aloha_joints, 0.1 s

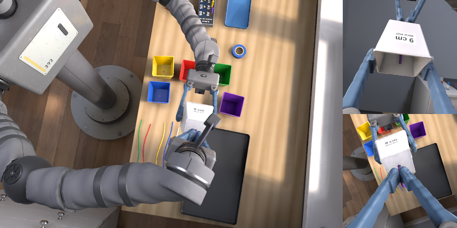R joints 116 11 -95 50 -89 116 -97, 609 -3 494, -9 38 -92, 97 22 0, 1. L joints 32 36 -31 105 -51 33 -87, 587 54 405, 37 -87 32, -92 -39 0, 86. Camera 592 -81 1211, -9 13 -99, 83 56 0
[0.566, 0.621, -0.542, 1.826, -0.885, 0.583, -1.518, 0.69, 2.019, 0.193, -1.658, 0.873, -1.556, 2.028, -1.699, 0.01]

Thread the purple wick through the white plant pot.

[0.602, 0.662, -0.577, 1.844, -0.899, 0.555, -1.456, 0.66, 2.019, 0.193, -1.658, 0.873, -1.556, 2.028, -1.699, 0.04]
